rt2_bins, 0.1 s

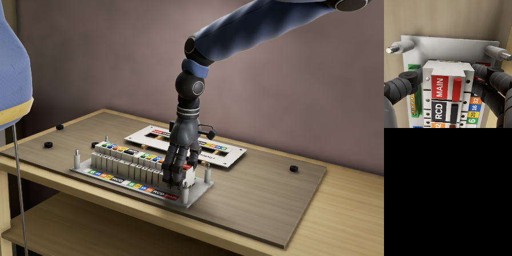R 520 -374 56, 2 0 -100, -100 8 -2, 70, tips 0 -47 175, 15 46 175, -15 46 176. Base. Camera -532 -772 598, 89 32 -33, 37 -93 8

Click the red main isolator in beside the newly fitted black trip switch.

0 128 128 129 128 128 128 146 128 120 130 128 134 130 128 134 130 128 128 128
